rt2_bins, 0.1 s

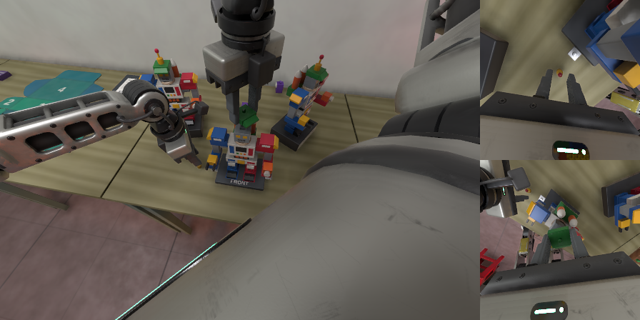R 298 -197 233, 0 0 -100, 7 -100 0, 37. L 390 -94 54, -6 -20 -98, -96 27 0, 29. Base. Head -36 57. Camera 97 -41 451, 44 -32 -84, -59 -81 0

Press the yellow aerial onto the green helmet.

0 128 128 128 128 128 100 192 128 128 128 128 128 128 188 128 128 128 128 128
